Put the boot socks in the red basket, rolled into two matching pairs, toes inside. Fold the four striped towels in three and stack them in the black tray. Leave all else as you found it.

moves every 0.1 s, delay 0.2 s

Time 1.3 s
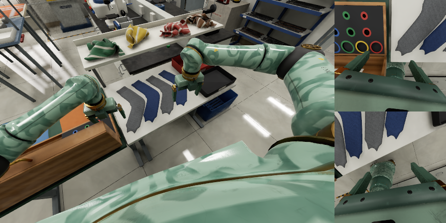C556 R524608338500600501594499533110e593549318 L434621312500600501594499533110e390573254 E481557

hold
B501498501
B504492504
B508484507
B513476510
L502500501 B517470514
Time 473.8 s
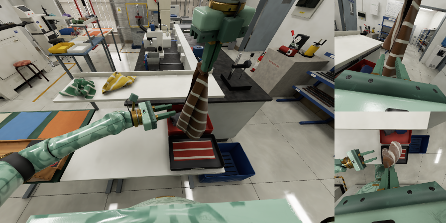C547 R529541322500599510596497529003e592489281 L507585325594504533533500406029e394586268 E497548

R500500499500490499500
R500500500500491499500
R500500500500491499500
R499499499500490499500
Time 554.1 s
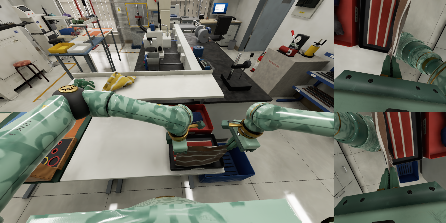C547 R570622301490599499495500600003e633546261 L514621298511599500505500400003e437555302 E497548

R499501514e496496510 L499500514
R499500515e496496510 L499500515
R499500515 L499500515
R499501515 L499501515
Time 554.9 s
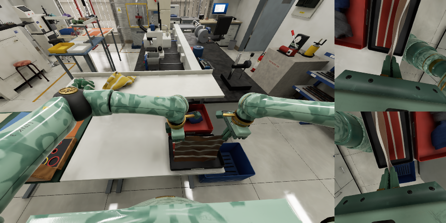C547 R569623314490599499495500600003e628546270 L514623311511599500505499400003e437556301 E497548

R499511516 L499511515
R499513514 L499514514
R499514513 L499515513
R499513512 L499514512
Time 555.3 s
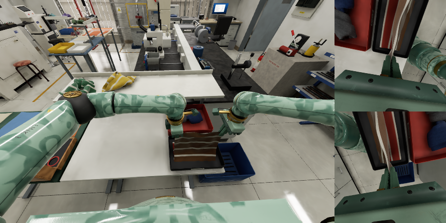C547 R569627320490599499495501600003e625548275 L513627318511599500505499400003e438559301 E497548

R499510509 L500509509
R500506506 L500506505
L500503502
R500500500
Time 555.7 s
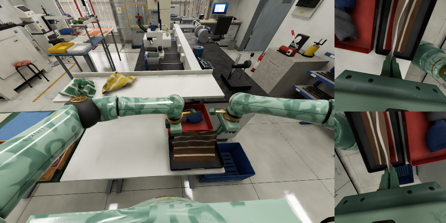C547 R569633325490599499495500600003e622550278 L513632322511599500505499400003e440563300 E497548

hold
hold
L499499500
hold
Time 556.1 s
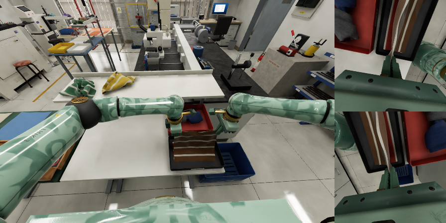C547 R569633325490599499495500600003e622551279 L513632323511599500505500400003e440563300 E497548

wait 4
R500502501 L500502501
R499505503 L500505502
R499510505 L500510505
R499514507 L499514508
R500517509 L499517508
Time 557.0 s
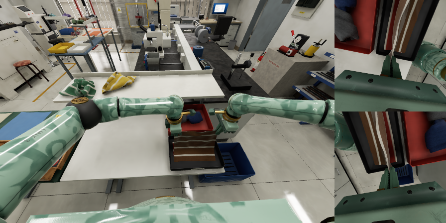C547 R569634326490599499495500600003e621551279 L513633324511599500505500400003e440564299 E497548

R500517509501500501500 L500517508
R499517507503501501500 L500518506503500500500
R499517504505501500500 L500517504506500500500
R500517502507501500500 L500517501507500501500
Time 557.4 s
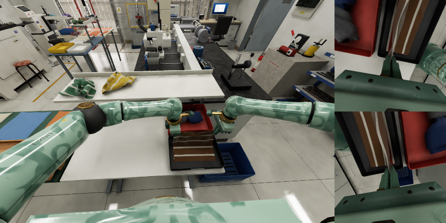C547 R569641329489599499495500600003e618555282 L513640327511599500505499400003e443568298 E497548

R500517500508501500500 L500517500508500501500
R501516496511501500500 L500516496510499501500
R501515492513500501500 L500515492513499500500
R500513489514501501500 L500513490514500500500
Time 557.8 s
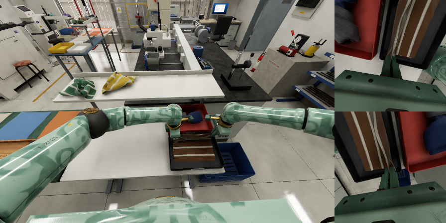C547 R569648331489599508497491600003e618559281 L513648328510599509505509400003e444572296 E497548

R500513488514501501500 L500513488514500501500
R500512488514501501500 L500512488514499501500
R501512488513501500500 L501512487513499501500
R500511487511501500500 L501511486511499500500
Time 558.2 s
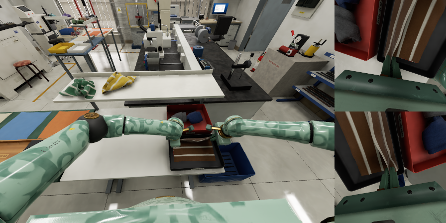C547 R569655326488595529498470595003e623564272 L513655324509595530505530405003e442577294 E497548

R500511485510500500500 L501511485509500500500
R501511485509500500500 L501511485508500501500
R501511485509500500500 L501510485508500501500
R501510486509501500500 L501510485509499501500
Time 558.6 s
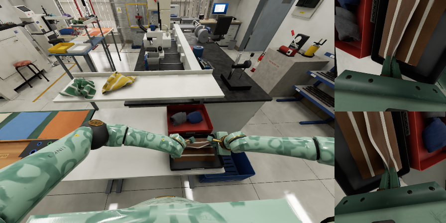C547 R569660321489590543498457590003e624568267 L513659319509590543506543410003e442581292 E497548

R501510485509501500500 L501510484509499500500
R500510485508501501500e500509489 L500510485508500500500
R500509486507500501500 L500509486507500501500
R500507490506500500500 L500507490506500501500
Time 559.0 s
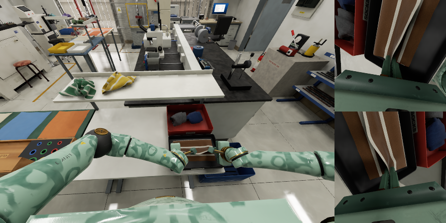C547 R569664315489584554499446584003e625573261 L514664313507584554507554416003e444587287 E497548

R501504494504500500500 L500505493
R500502497502500500500 L500502497502500500500
R500501499
hold
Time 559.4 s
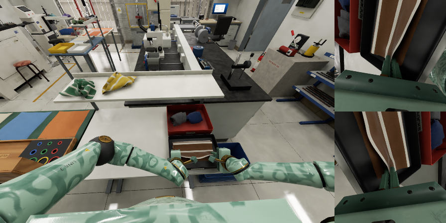C547 R569668311488579561500439579003e625576257 L514667308507579561506561421003e446592284 E497548

hold
R500498499500500499509 L500498499500500500509
R500496498500500499519 L500497498500500500519e501497503
R500494497500500500500 L499495498
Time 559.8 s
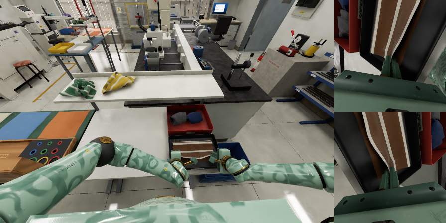C547 R569668310489579561499439579005e625576257 L514667308507579562506561421013e446592283 E497548

R501493497500500500504 L500492497500500500504
R501490495 L500489495
R501486492 L499486492
R502481489 L498482489
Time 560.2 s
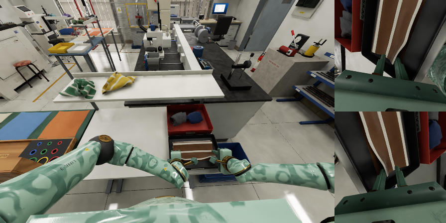C547 R570665309489579561499439579026e626575257 L514665307507579562506561421026e446591284 E497548

R502479488 L498479488
R501486492 L499486492
R501495497500500500503 L500495497500500500503
hold
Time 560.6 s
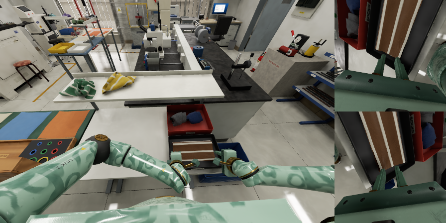C547 R570657305489579561499439579026e630570253 L513657303507579562506561421026e443591285 E497548

hold
hold
hold
R500496500499500500500 L500496499498500500500
R501491500497500500500 L499491499496500500500
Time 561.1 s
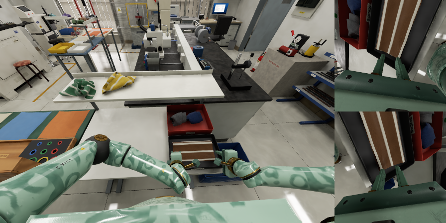C547 R570657305489579561499439579029e630570253 L513657302507579561506561421029e443591285 E497548

R502483500493499500500 L497484500493500500500e493488510
R503477500490499500503 L496477501491500499503
R504471501488498502500 L496471501489501496500
R505469502487498505503 L495469502488502494505
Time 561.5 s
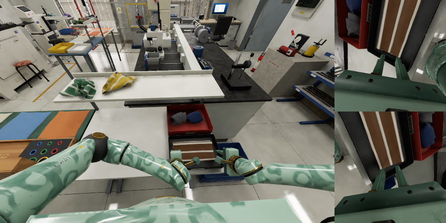C547 R571654305489582557499443582029e631566253 L513653302507582557506557418029e441589287 E497548

R505468503488497507500 L494469503488503492500
R505470504489497508500 L494470504489503492500
R504477503491498506500 L495477503492502494500
R503486502494499504500 L497486502495501496500
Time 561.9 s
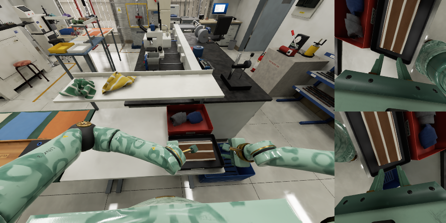C547 R573641305482590541499458591035e635555250 L511640303515589542508542409035e432580292 E497548

R502493501 L498494501
L499498500499500499500
hold
hold
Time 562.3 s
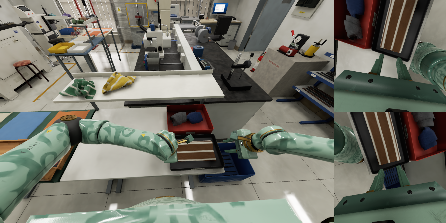C547 R574634307476591532500467594035e637550248 L509634304522591534508533406035e426576293 E497548

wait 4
L499500500
hold
L500500500
hold
B500502500
B501509500
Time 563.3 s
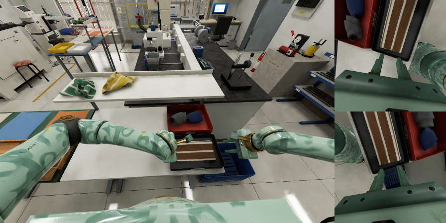C547 R574634307476591532500467594035e637550248 L509634304522591534508533406035e425576293 E497548

B503520500
B505531500
R496499500 B506541499
B507550499
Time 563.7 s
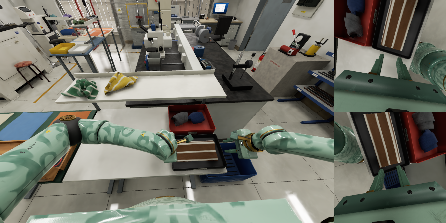C547 R574634307475591532500467594035e637550248 L509634304522592534508533406035e426576293 E497548

B507556499
B508560500
B509564500
B509565500
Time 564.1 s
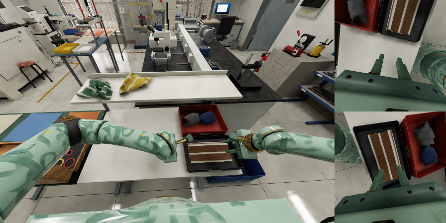C547 R574634307476591532500467594035e640550248 L509634304522591534508533406035e428576293 E497548

B509564499
B508562499
B508557499
B507550500
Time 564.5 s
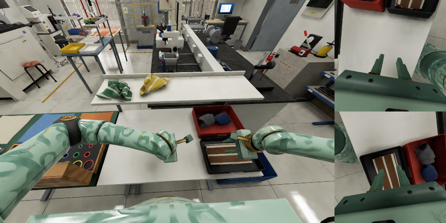C547 R574634307476591532500467594035e640550248 L509634304522591534508533406035e429576293 E497548

B506542500
B504533500
B503523500
B502512500
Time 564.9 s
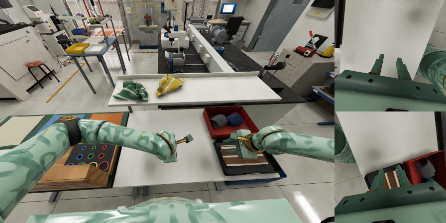C547 R575634306476592532500467594035e639550248 L509634304522591534508533406035e428576293 E497548

hold
hold
hold
hold
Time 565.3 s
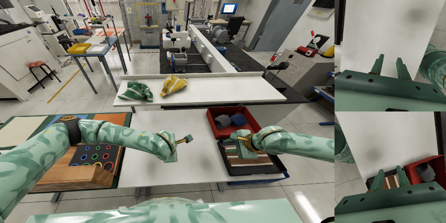C547 R574634307476591532500467594035e636550248 L509634304522591534508533406035e425576293 E497548

hold
hold
hold
R496496500 L497496501
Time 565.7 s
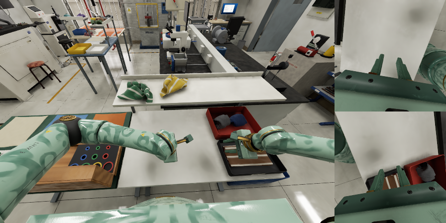C547 R574634307476591532500467594035e637550248 L509634304522591534508533406035e426576293 E497548

R490491501500500500503 L492491502
R482483504 L485484503
R476477506499500500500 L480478505499500501503
R472474506 L477474507
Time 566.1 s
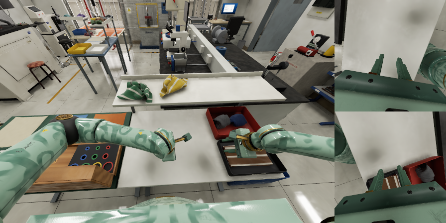C547 R572632307476592532500467594038e636551249 L507631305522591534508533406035e424575293 E497548

R470473506499499500500 L476473507499500501500
R469472506 L475473506
R469472506 L475473507499500501500
R469472506499500500500 L475473507
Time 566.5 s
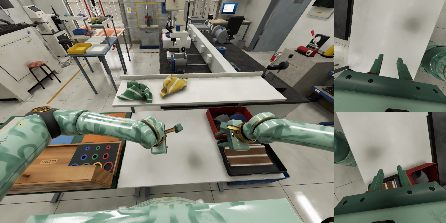C547 R560621310475592531500468595038e634552256 L497620307521592533508532406038e415567294 E497548

R470472506 L475473507499499501500
R470473506499499500500 L475473506
R469473506499499500503 L475472507499500501500
R469473507 L475473507
